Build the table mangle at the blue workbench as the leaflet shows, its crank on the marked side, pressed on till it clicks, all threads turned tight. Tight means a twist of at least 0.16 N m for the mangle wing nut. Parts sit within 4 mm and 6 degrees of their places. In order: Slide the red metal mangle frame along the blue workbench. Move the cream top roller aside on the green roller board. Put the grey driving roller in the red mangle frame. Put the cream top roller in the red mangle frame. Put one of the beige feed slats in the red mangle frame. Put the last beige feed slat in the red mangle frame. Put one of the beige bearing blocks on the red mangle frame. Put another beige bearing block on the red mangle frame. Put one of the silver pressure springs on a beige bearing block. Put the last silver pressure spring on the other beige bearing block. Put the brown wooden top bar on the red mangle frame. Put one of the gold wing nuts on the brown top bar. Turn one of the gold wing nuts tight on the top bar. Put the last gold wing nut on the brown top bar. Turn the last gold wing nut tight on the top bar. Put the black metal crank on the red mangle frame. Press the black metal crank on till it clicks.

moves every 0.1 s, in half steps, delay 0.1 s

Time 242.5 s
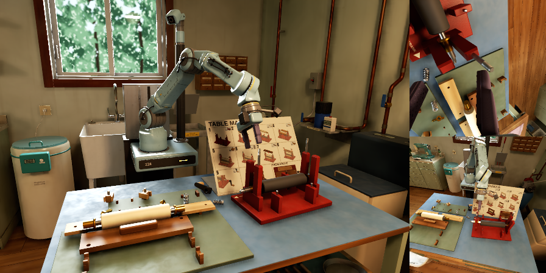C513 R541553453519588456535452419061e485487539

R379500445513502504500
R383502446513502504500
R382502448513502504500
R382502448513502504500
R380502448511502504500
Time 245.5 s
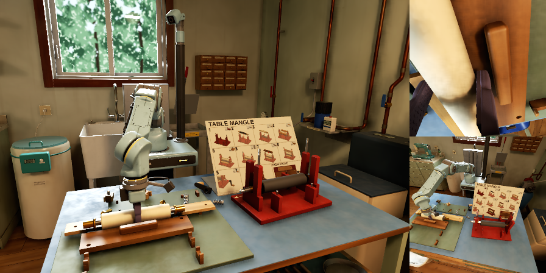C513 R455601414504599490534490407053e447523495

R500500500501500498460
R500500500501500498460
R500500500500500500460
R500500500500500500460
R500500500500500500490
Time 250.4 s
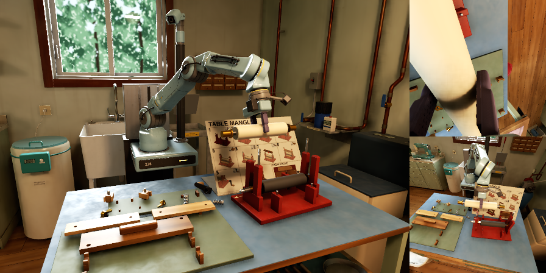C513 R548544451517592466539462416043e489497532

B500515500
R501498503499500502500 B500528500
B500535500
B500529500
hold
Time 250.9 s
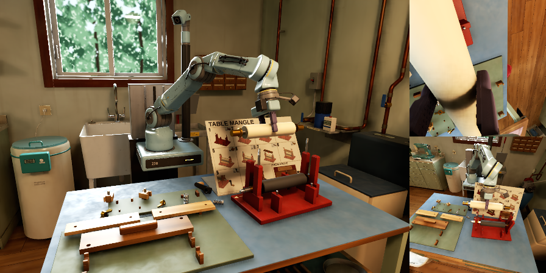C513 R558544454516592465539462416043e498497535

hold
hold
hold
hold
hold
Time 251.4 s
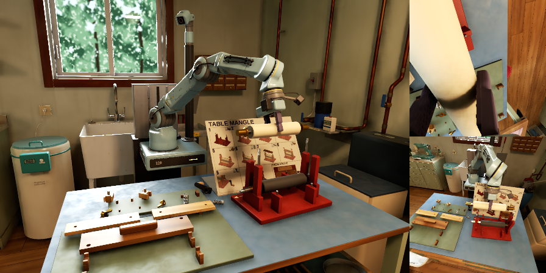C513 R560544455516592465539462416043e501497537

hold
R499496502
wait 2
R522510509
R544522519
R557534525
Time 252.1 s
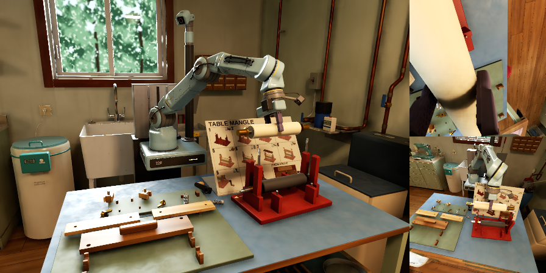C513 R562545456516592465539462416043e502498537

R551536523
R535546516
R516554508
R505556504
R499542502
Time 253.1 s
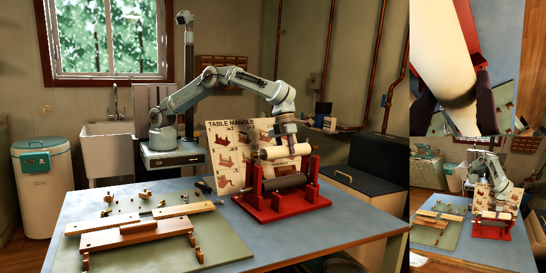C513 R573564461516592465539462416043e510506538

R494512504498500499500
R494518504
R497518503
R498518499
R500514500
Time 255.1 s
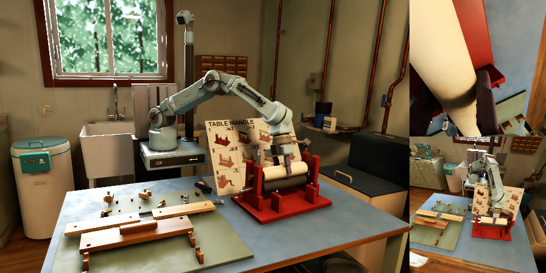C513 R573582461516592465539461417043e513510537

R500504500500500500510
R500504500500500500508
hold
hold
hold
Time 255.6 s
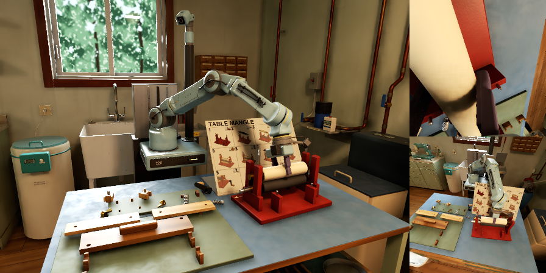C513 R573583461516592465539461416052e513510537

R501498496
R501492498
R498478506
R494462513500500500516
R487446515
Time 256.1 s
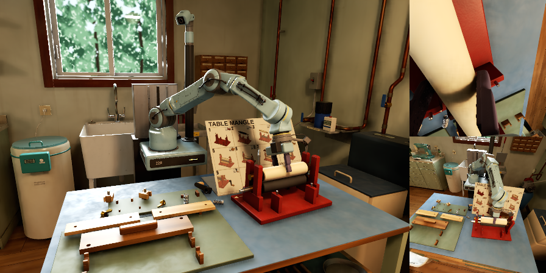C513 R572579462517592465539461416052e512509537

R478438510
R468428500502500501500
R458422488504502501500
R447414481504502501500
R434412476504502501500
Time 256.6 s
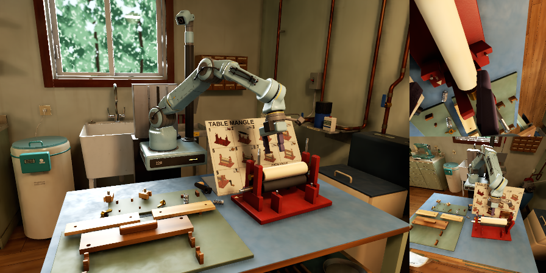C513 R564560461516593466538463416068e506498540

R416420472504500501500
R402442465506502502500
R391462462
R385480460504502501500
R382492461504502501500
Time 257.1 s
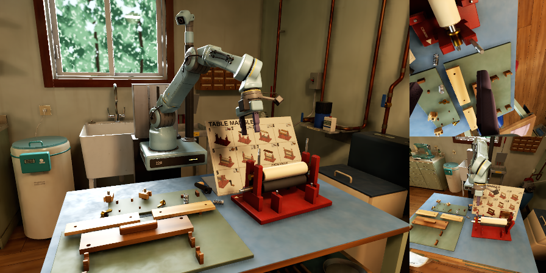C513 R538544452514594469538466414068e491487538

R385498460506502502500
R383500459
R383500459504502501500
R382500461504502501500e438498471
R383502459504502501500
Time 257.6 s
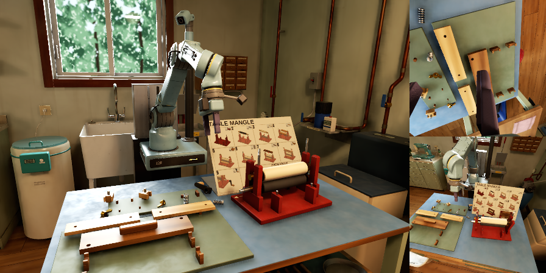C513 R507543441512595473537470412068e476483532

R382500461504502501500
R382500461504502501500
R385500460504502501500
R381504459506502502500
R385514460
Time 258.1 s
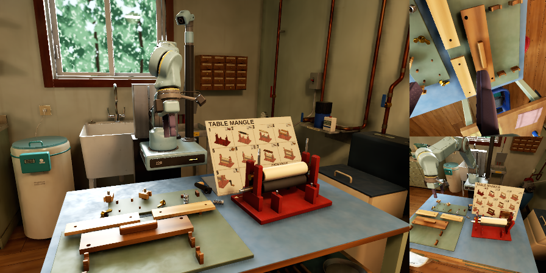C513 R475543429511597476536474410068e460486523

R391530462504500501500
R397550466504502501500
R409574468503502503500
R428594476503502503500
R445606482504502501500
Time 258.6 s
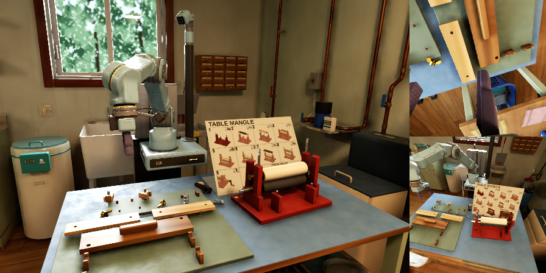C513 R447557419509598480535478409068e447497512

R456612486504502501500
R462612487
R467598491502502501500
R471584492504502501500
R477562492
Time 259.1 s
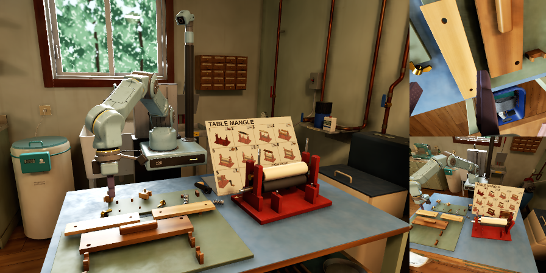C513 R436585416508598483534482408068e441512503

R485544495
hold
R500506500
hold
hold
hold
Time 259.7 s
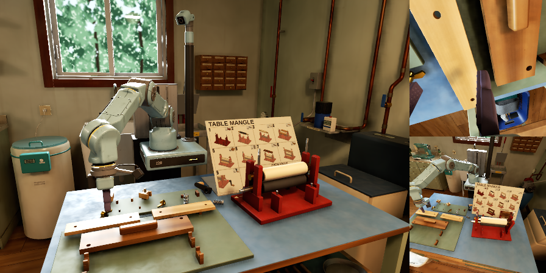C513 R434593415507598484534482408068e439518500

R500498500
hold
R503500499
hold
R500500500
hold
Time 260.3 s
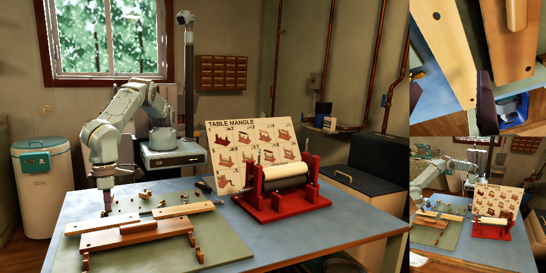C513 R434593415507598484534482408068e439518500

R498500499500500500492
R494514498
R487528496499500502500
R485534495
R489532494
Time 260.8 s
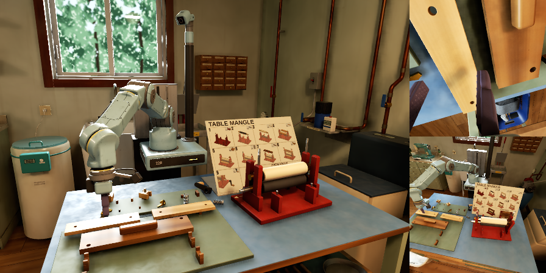C513 R432597414506598484534482408060e438520499

R496528494
R497526495
R500524500
R500518500
R500510500
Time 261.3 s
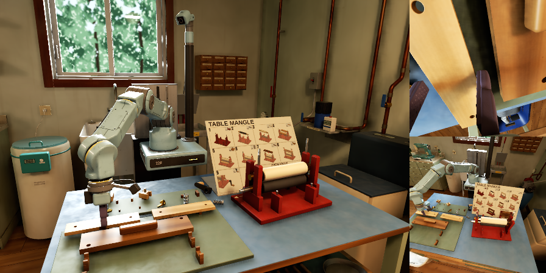C513 R431604413506598484534482408060e437526498

R500504500
hold
R500500500500500500460
R500500500500500500460
R500500500500500500460
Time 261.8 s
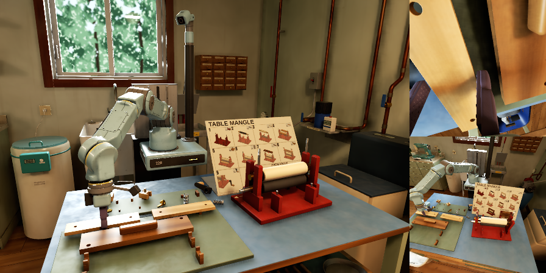C513 R431605413506598483534482408053e437526497

R500500500500500500490
R500500500500500500490
R500500500500500500490
hold
hold
R500482500
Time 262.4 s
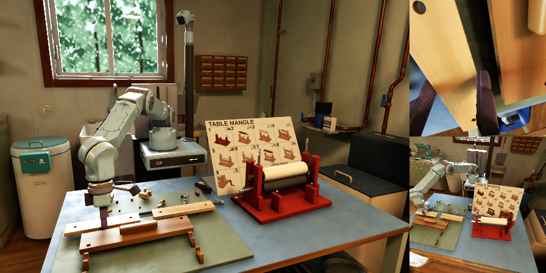C513 R431605413506598483534482408048e437526497

R501464503
R512450508
R527450515
R552462528
R575476540502498501500
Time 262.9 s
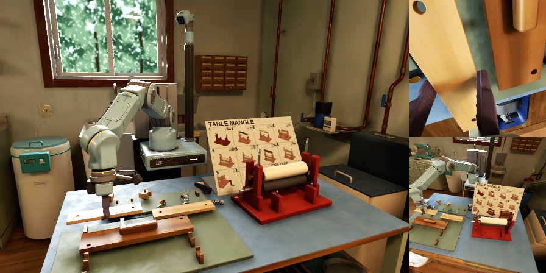C513 R434596415506598483534482408048e439519500

R593482550
R604482555500498500500
R609480559500498500500e556440540
R611480560
R609480559502498501500
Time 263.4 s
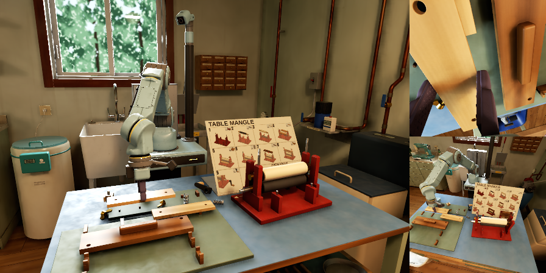C513 R459590429507598483536482408048e454502509

R611480560
R611480560500498500500
R611480560
R609480559500498500500
R613480560
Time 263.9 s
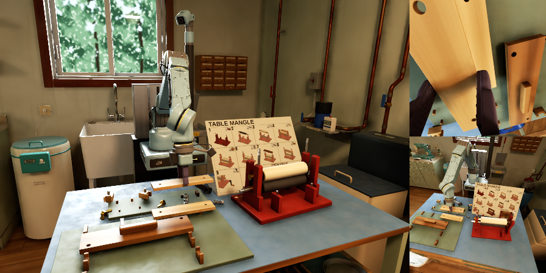C513 R489585445507598484537482409048e471492521

R611480560500498500500
R611480558502496501500
R610480557
R610482557500498500500
R609482559
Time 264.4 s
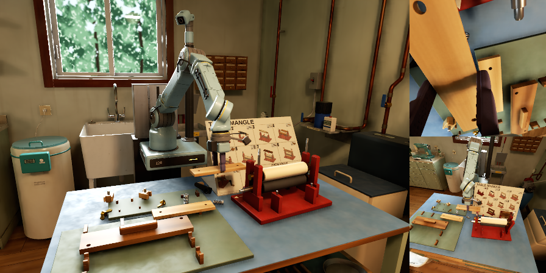C513 R519580462507599484539483410048e487487534

R609482559500498500500
R599484552
R588486546500498500500e537508527
R568488537e527508520
R548490526500498500500e520508515
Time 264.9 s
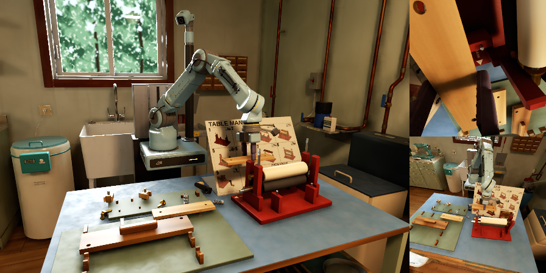C513 R547575478507598484540483410048e500488545

R527494515e512504508
R508498503
hold
hold
R513514494
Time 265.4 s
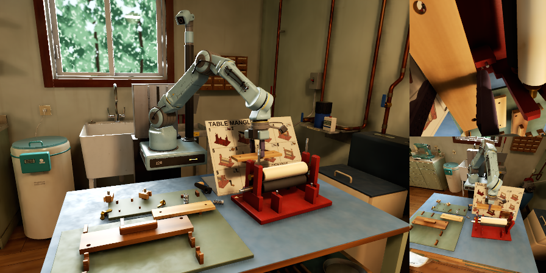C513 R553574481507598484541483411048e503489547

R528530486
R537542478
R539540479
R537538478
R533536482
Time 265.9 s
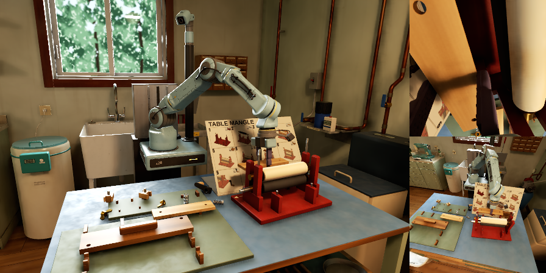C513 R560582478507599484541483410048e509499543

R523526489
R512516496
R503512499
R501516498
R498520499
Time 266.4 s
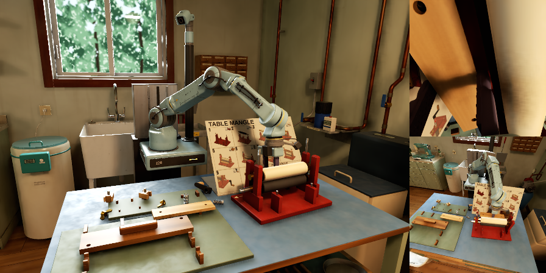C513 R566588475507598484541483411048e512506540

R498522499
hold
hold
hold
R499504497500500500510
hold
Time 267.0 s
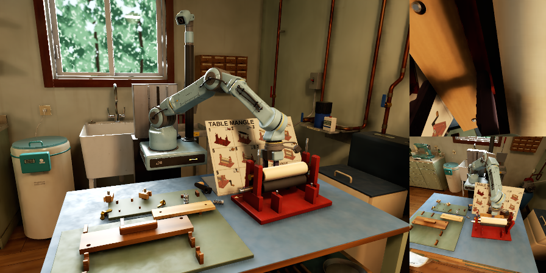C513 R566591475508598484541483411048e513508539

hold
R500500500
hold
hold
R500492500
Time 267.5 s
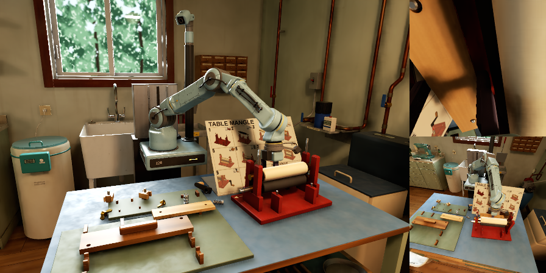C513 R566592475507598484541483411058e513508539

R499476502
R496456505500496500509
R490440505499488502500
R480432502501476504500
R468430494499454508500
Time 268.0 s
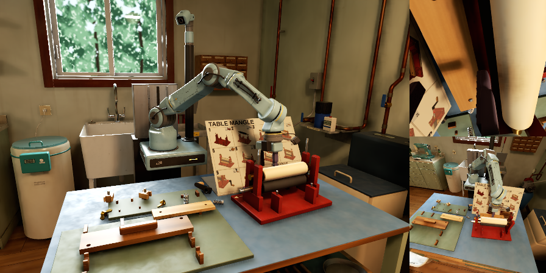C513 R564581476508599484547483414067e511503541

R456434486499438510500
R442444479499434510500
R432458475501432511500
R426472475501432511500
R422482474499432510500
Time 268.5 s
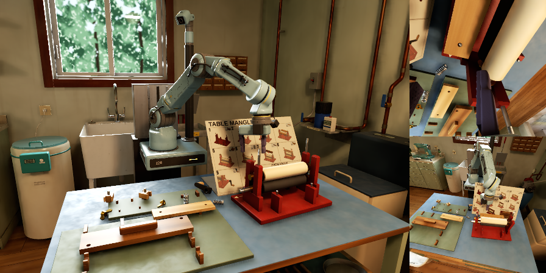C513 R549566471506599488588489454067e498493538

R421490472499432508500
R419496471501432509500
R417498470501432509500
R420500474500432506500
R420500474500432506500
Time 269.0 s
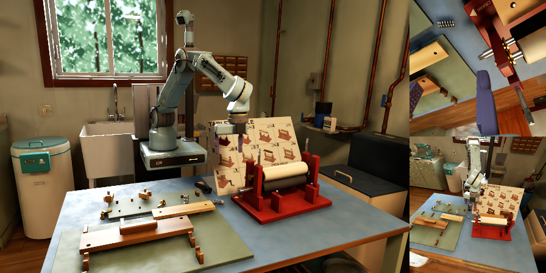C513 R527564463505599491599497516067e482487531

R419500471500432506500
R418502473500432506500
R418508473500432506500
R423514472503432505500
R425524473503430505500
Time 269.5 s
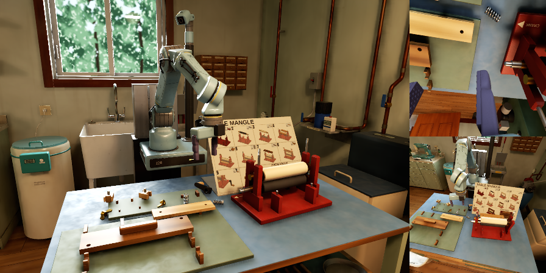C513 R505565455503600494569502572067e467486525

R428536476501432503500
R435550481501432503500
R449564483501432503500
R460574487503430503500
R468578489501432503500
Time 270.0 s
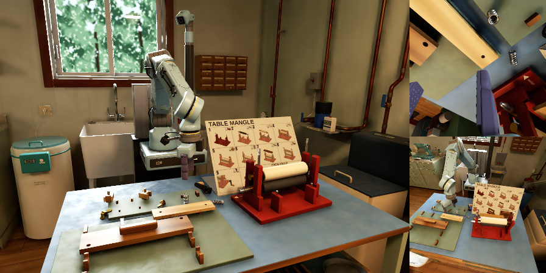C513 R489579449502600498510502599067e454492517

R475572492501440503500
R481558494502452501500
R487538496500466500500
R494518498500484500500
hold
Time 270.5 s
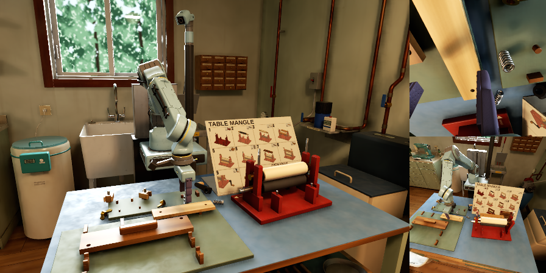C513 R483594447501600500465500594067e448502509

hold
hold
R503516503500502500492
R507534504499502502500
R508540503
R508534503
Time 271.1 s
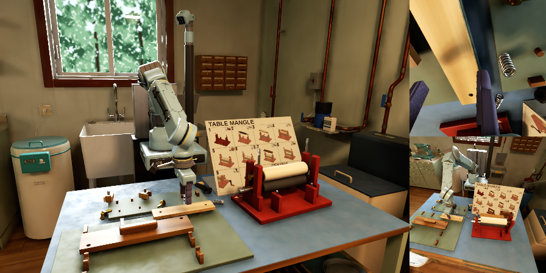C513 R484598447501600500466500594059e449504508

R504528501
R502528501
R501522498
R499518496
hold
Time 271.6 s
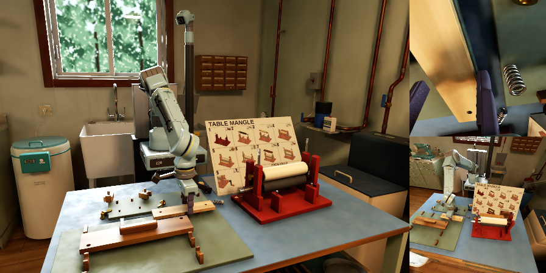C513 R485606447500600500466500594059e451508505

R500504500
hold
R500500500500500500460
R500500500500500500460
R500500500500500500460
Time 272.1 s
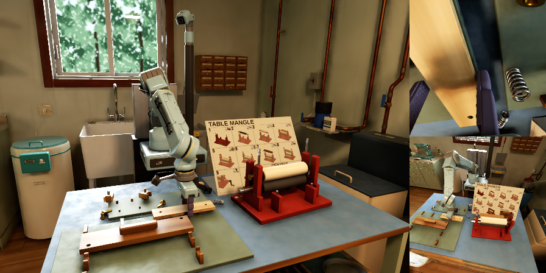C513 R485607447500600500466500594058e451509505

R500500500500500500460
R500500500500500500490
R500500500500500500490
R500500500500500500490
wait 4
R500482500e492492504
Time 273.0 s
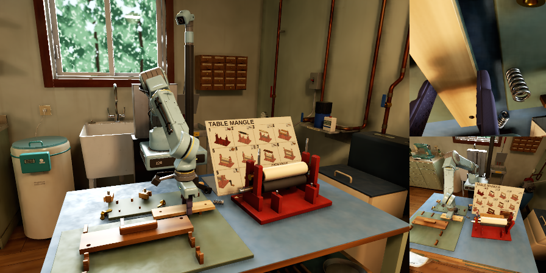C513 R485607447500600500466500594047e451509505

R500464500
R500446500
R503436499
R505422497500498500500
R507416498
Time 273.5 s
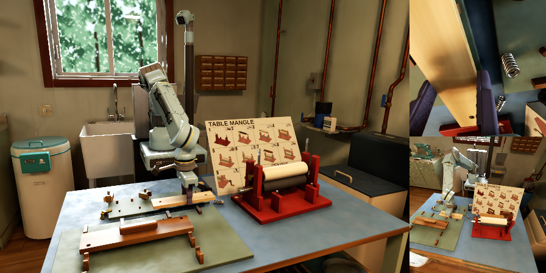C513 R485596447500600500466500594047e449504508

R509402497500496500500
R509388497500494500500
R515382494
R524384491500496500500
R543394485500494500500
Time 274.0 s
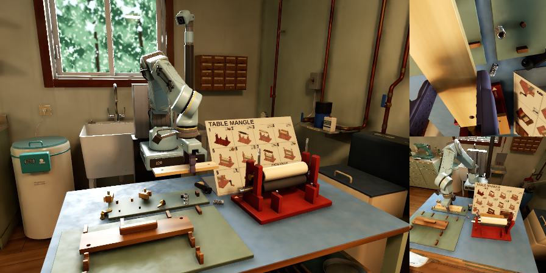C513 R487569446500600499463501593047e451493515

R561412480500494500500
R580446474500496500500
R588480470500496500500
R576498473
R556504483500498500500
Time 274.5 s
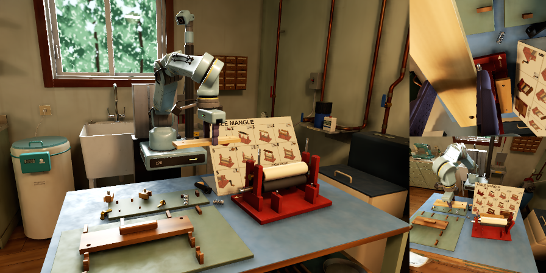C513 R505549441501600499459501591047e466500513

R532502492
hold
hold
hold
hold
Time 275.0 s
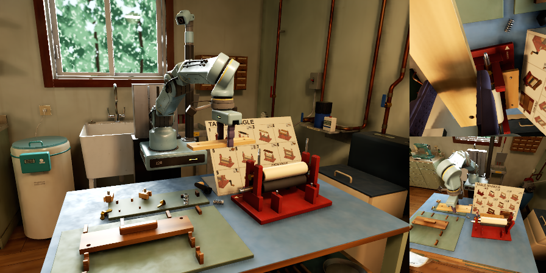C513 R513549439501600499458501591047e474509510

hold
B500502500
B500508500
B500519500
B500531500
B500542501
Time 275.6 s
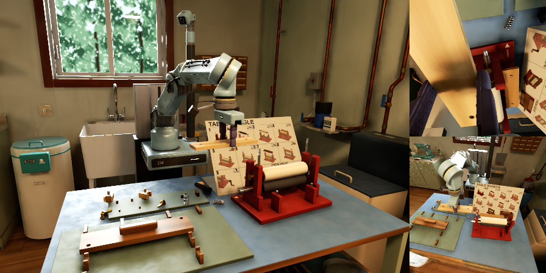C513 R516549440501600500458501591047e477509511

B500551501
B500556501
B500561500
B499562500
B499562501
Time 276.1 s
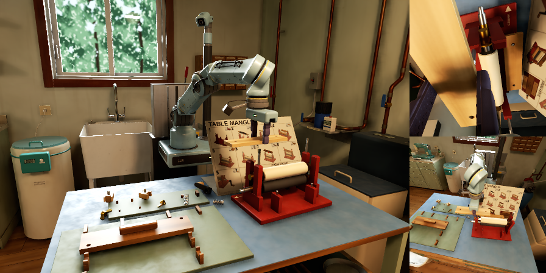C513 R543549450501600499458501591047e504509521

B501560501
B501557501
B499549500
B499540500
B501530500
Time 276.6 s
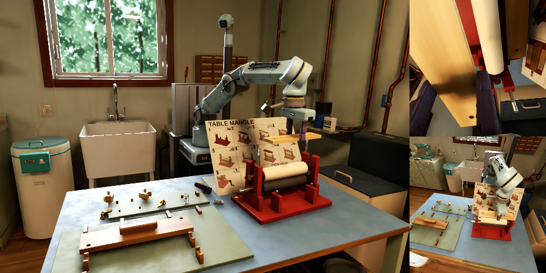C513 R573549461501600500458501591047e534509533

B501520500
B499509500
hold
hold
hold
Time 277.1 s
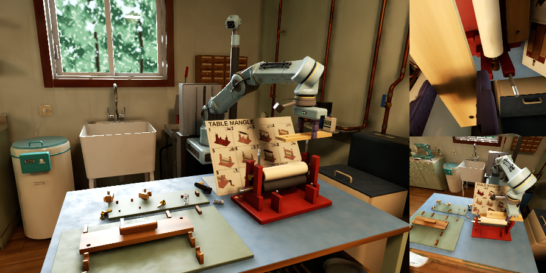C513 R581549465501600499458501591047e542509536

hold
hold
hold
hold
R503520497
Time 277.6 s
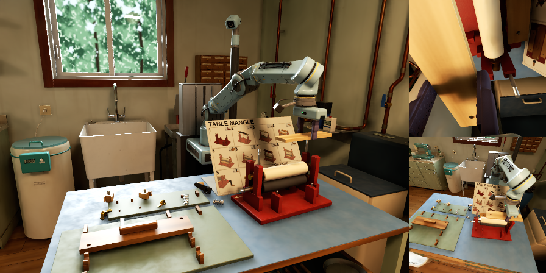C513 R581549464501600499458501591047e542509536

R506544494
R511562491
R511564491
R511558493
R508542496
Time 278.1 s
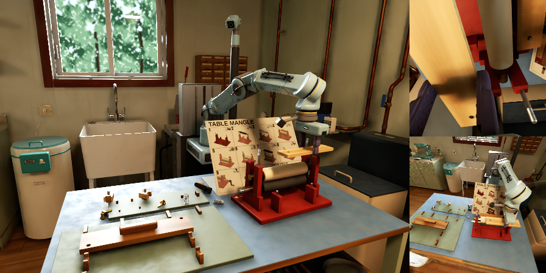C513 R584563463501600500458501591047e543512534

R504520499
hold
hold
hold
R493516496
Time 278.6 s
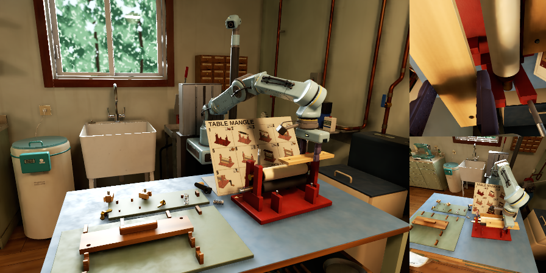C513 R585567462501600499458501591047e543514533

R485536493
R482548490
R480550489500500500500
R480554491
R478554491
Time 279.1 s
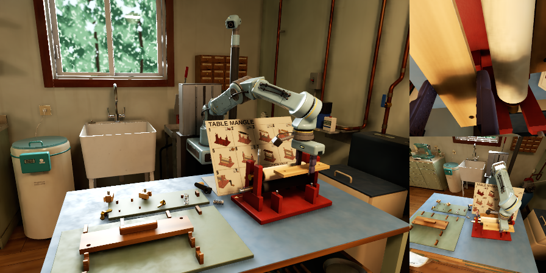C513 R581578460501600500457501591047e540517531

R480548491
R485540493
R491526495
R494516498
R498512499
